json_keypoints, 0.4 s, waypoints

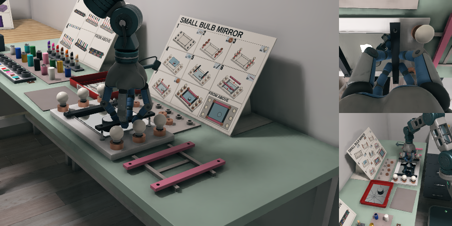R 482 -190 60, 0 0 -100, -69 -72 0, 28, tips 0 -24 156, 23 0 157, 0 24 156, -23 0 157. Camera -69 -1047 501, 58 72 -38, 79 -62 4
{"arm": {"points": [482.0, -190.3, 180.1, 498.4, -173.0, 60.1, 465.0, -207.7, 60.2], "thumb": [0.0, -23.6, 156.2], "index": [23.1, 0.0, 156.5], "middle": [0.0, 23.7, 156.4], "ring": [-22.9, 0.0, 156.6]}}

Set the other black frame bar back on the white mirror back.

{"arm": {"points": [483.4, -190.5, 172.8, 495.0, -178.5, 52.8, 471.1, -202.5, 52.9], "thumb": [0.0, -11.1, 150.3], "index": [1.8, 0.0, 146.0], "middle": [2.0, 2.6, 145.9], "ring": [-2.3, 0.0, 145.8]}}
